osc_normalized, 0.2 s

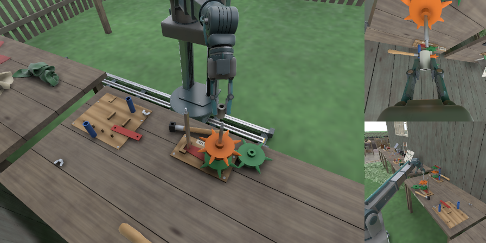R 756 519 1059, 58 31 -75, -47 88 1, 23. Base. Camera 1124 645 1465, -53 -38 -76, -51 86 -7

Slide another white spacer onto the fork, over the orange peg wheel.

[0.007, 0.008, -0.041, 0.000, 0.000, 0.000, 0.99, 0.000, 0.000, 0.000]
